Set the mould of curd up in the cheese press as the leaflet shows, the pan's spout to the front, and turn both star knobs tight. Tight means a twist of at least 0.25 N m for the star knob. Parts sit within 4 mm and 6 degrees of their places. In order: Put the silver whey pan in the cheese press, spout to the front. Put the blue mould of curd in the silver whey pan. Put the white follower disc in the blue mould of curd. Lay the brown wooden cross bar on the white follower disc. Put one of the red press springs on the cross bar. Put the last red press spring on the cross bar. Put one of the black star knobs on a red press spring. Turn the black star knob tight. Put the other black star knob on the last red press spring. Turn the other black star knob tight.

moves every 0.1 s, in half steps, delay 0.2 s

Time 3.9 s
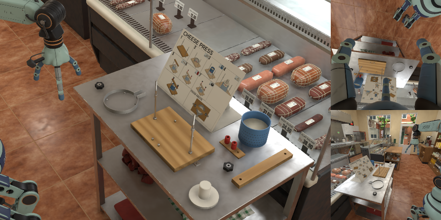C540 R420738569501600500473500596142t500418647i571541647m429541647e337686593

hold
R500494500
R500480500e500482500
R500464500e500464498
R502452500e500456498
R502450502500500500500e500458498
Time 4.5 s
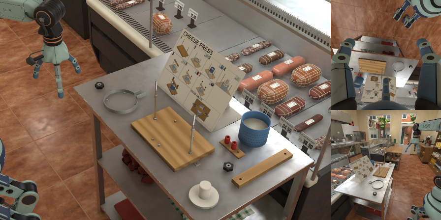C540 R419735569501600500473500596142t500418647i571541647m429541647e337684593

R500454500e500458498
R500460500e500456498
R500468500e498454498
R500482500e498458498
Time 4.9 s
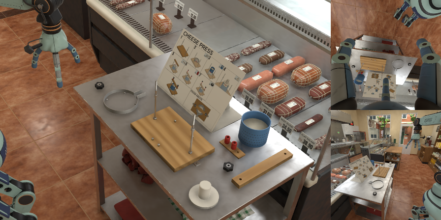C540 R420724569501600500473500596142t500418647i571541647m429541647e337675593

hold
hold
hold
hold
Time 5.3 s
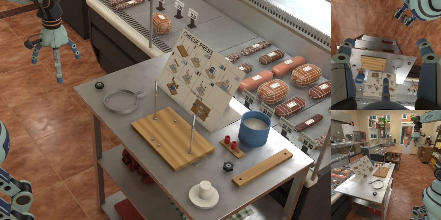C540 R420720569501600500473500596142t500418647i571541647m429541647e336667593

hold
Rt500498499i502501499m498501499
Rt500491495i508505495m492505495
Rt500482488i517510489m483510489
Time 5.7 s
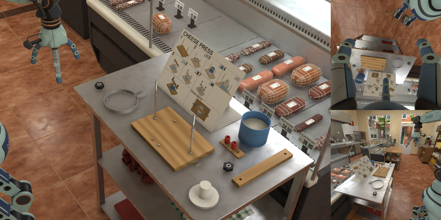C540 R420720569501600500473500596142t500418647i571541647m429541647e336667593

Rt500477484i521512485m479512485
Rt500481485i518510486m482510486
Rt500490491i510506491m490506491
hold
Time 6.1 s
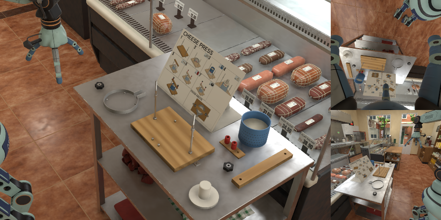C540 R420720569501600500473500596142t500401636i585549638m415549638e336667593

hold
hold
R505516516500506500500t500511509i490494507m510494507
R513536535500512500500t500505503i494496505m506496505
R522554552500518500500t500503503i497498502m503498502
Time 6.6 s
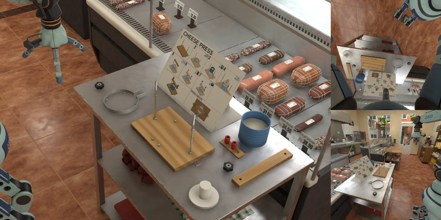C540 R420720569501600500473500596142t500391627i595555629m405555629e336667593

R527564564500522500500t500504504i497498502m503498502
R527570570500524500500t500503503
R527574570500526500500t500505504
R530574572502526500500t500504503i497499502m503499502
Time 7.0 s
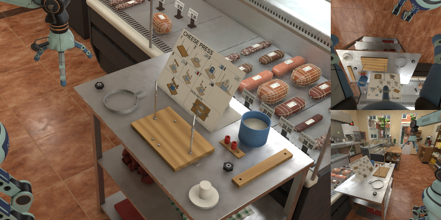C540 R424731580501600500485500599142t500397633i589551634m411551634e338667592

R530574572502526498500t500512506i487493507m513493507
R530574572502524498500t500501500i499499501m501499501
R527572570502524498500t500497498
R530574572502526500500
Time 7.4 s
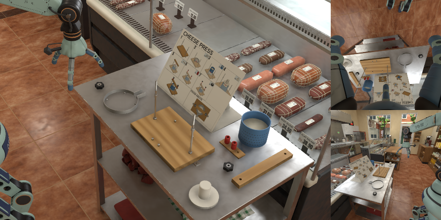C540 R431747595500600499505501600142t500405638i583548637m417548637e346668591

R529574570502526500500
R529574570500524498500
R528574572500526498500
R528574572502526500500
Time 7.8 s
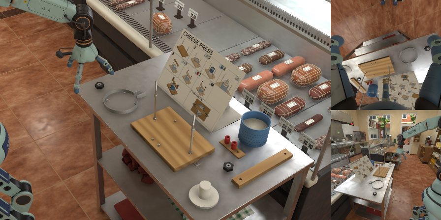C540 R437763610500600500523500597142t500402636i585548637m415548637e357671594

R529574570502524500500
R532574572502526498500
R530574572502526498500
R529574570502526498500
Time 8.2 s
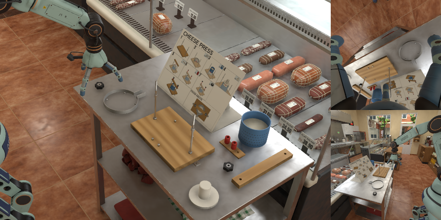C540 R443779626499600499541501591142t500402636i585548637m415548637e371677601

R529574570502524498500
R529572570502524500500
R530574572500526500500
R531574570500526498500
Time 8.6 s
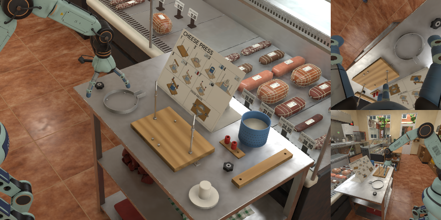C540 R450795642500600500558500581142t500402636i585548637m415548637e383687611

R531574570502526498500
R529572568502524498500
R527568564502522498500
R522556552502518498500
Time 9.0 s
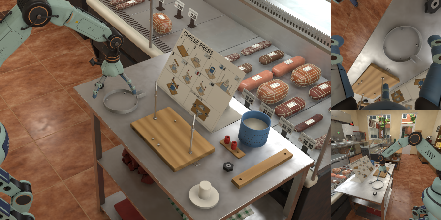C540 R457812657499600499573501568142t500402636i585548637m415548637e394701622

R517538537502514500500
R509520517
hold
R500500500500500498500
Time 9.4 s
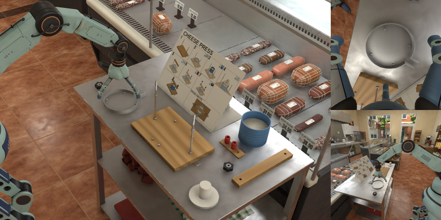C540 R461823669499600500582501558142t500402636i585548637m415548637e400714629

hold
hold
R506516504
R511532509
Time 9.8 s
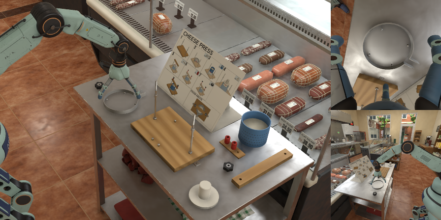C540 R462824669500600500582500557142t500402636i585548637m415548637e400715630

R509544507
R504550502
R500548498
R500540500
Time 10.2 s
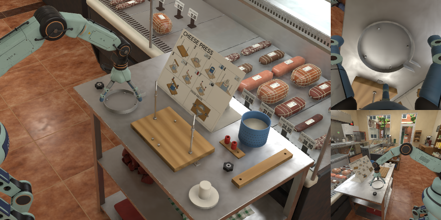C540 R463830671500600500582500557142t500402636i585548637m415548637e403720631

R500524500
R500508500
hold
hold
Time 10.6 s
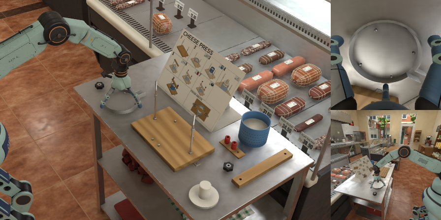C540 R463839670500600500582500557142t500402636i585548637m415548637e405725633

Rt500506504i493497505m507497505
Rt500512508i488494508m512494508
Ri488494508m512494508
Rt500510506i490494506m510494506
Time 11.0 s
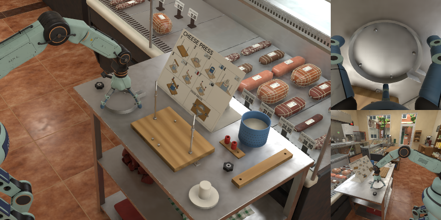C540 R463839670500600500582500557142t500405638i582547639m418547639e405725633

Rt500501500i491495503m504497501
Rt500502500i495497502m505496502
Rt500508502i487492505m514492505
Rt500515505i481489506m522489507
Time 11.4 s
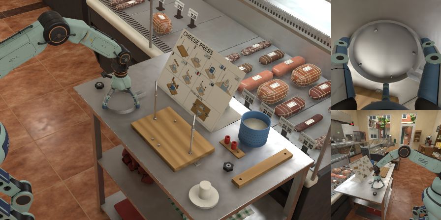C540 R463839670500600500582500557142t500412643i573543644m425543644e404725633

Rm521489507
Ri481489506
hold
Ri482489506
hold
R500498500
R500480500
R498462498500496500500
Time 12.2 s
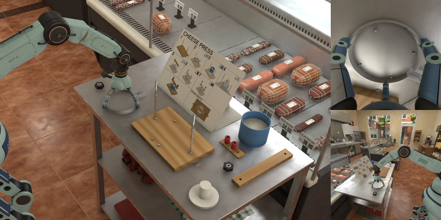C540 R463839670500600500582500557142t500413643i572542644m427542644e405725633

R487454489502486500500
R474456478500472500500
R463456467500456500500
R455460457500444500500
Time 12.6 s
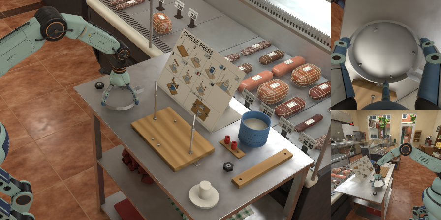C540 R461831669500600500578500563142t500413643i573541644m427542644e403720631

R450462452500440502500t500514505m518488506
R448462452500440502500
R448462452500438500500
R448462452498440500500
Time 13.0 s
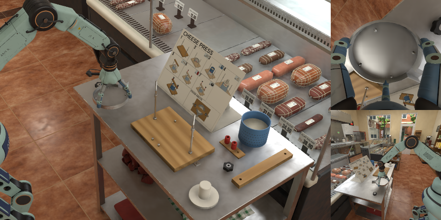C540 R451823660500600501545499589142t500413643i573541644m427542644e396706625

R450464454498442502500
R455466457498444502500
R465474467500458502500
R474482476500470502500
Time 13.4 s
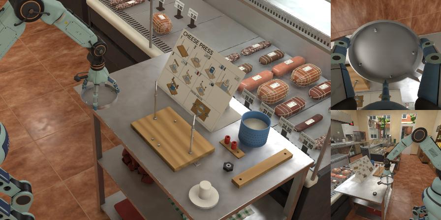C540 R440815649501600500501500600142t500413643i572541644m427541644e388693618

R487490487498484500500t500515505i483489506
hold
hold
hold
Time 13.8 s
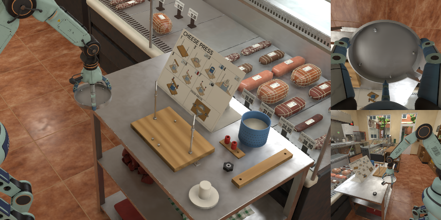C540 R435812645501600500482500598142t500413643i573541644m427541644e383688614

hold
B500499501
B500497502
B501495503
B502494504
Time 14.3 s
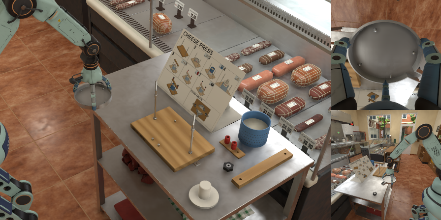C540 R435812645501600500482500598142t500413643i573541644m427541644e383688615

B502492505
B502490506
B502488508
B503486509
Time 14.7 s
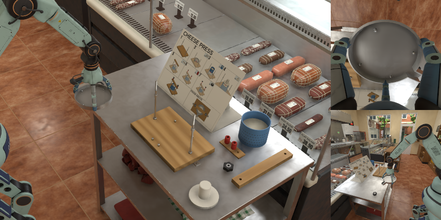C540 R436812644501600500481500598142t500413643i573541644m427541644e384688613

R500498500 B503485510
Rt500516505i484489506m518488506 B503483512
B504481513
B504479513
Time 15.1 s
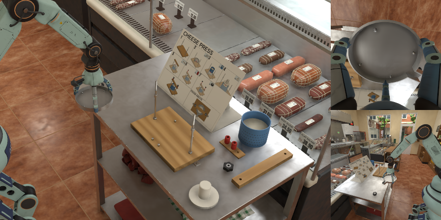C540 R437812641501600500478500598142t500413643i573541644m427541644e386688609

B505478514
B505477516
B505475517
B505473517
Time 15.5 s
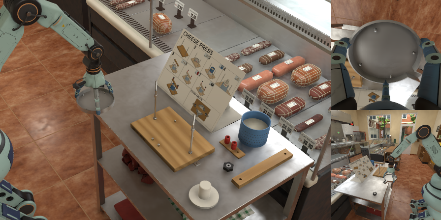C540 R439812637501600500475500597142t500413643i573541644m427542644e389688603

B506472518
B507470520
B507470520
B507468521
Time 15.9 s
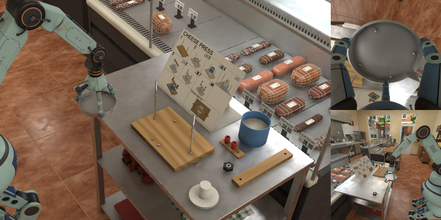C540 R442812633501600500469500595142t500413643i573541644m427542644e394688595

B507467522
B507466523
B507465523
B508464523
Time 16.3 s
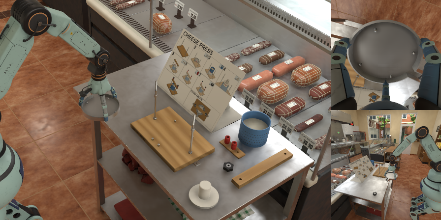C540 R446812627501600500463500593142t500413643i573541644m427542644e400688587

B508464524
B508463525
Ri484488506m517488506 B508462525
B508461526
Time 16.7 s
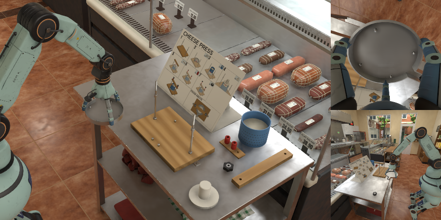C540 R451812621501600500457500590142t500413643i573541644m427542644e408688577

B508461526
B509460526
B509460526
B509460527
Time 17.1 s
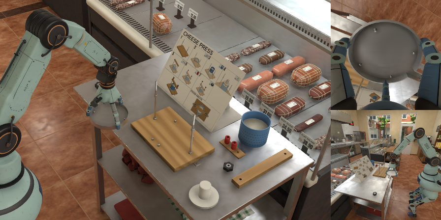C540 R456812615501600500450500586142t500413643i573541644m427542644e417688568

B509460527
B509460526
B509459527
B509459527
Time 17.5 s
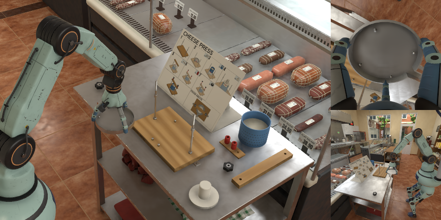C540 R462812609501600500444500583142t500413643i573541644m427542644e428688559

B509460527
Rt500516506i485489506m516487506 B508460526
B508460526
B509460526
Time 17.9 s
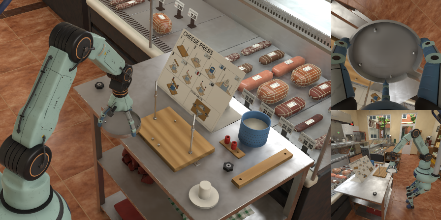C540 R470812603501600500436500577142t500413643i573541644m427542644e439688551

B509461526
B508462525
B508463525
B508463525
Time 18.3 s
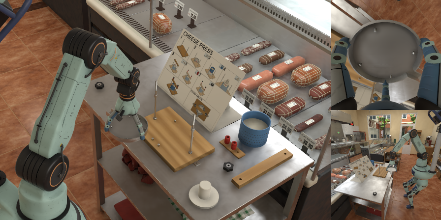C540 R477812598501600500431500572142t500413643i573541645m427541644e450688543

B508464524
B508465523
B507466522
B507467521
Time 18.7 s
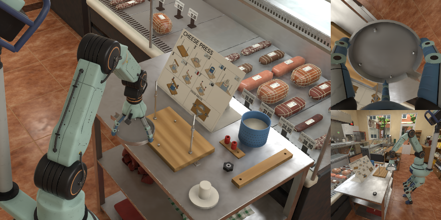C540 R483812595501600500426500567142t500413643i573541645m427541644e461688538

B507468521
B507469521
B506471520
B506472518
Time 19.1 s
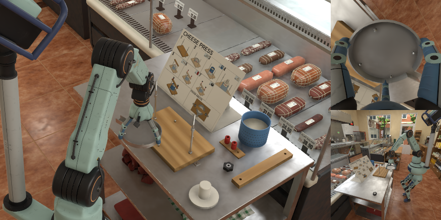C540 R490812591501600500421500561142t500413643i573541645m427541644e472688533

B505473517
B505475517
Rt500518505i486489505 B505476516
B505478515
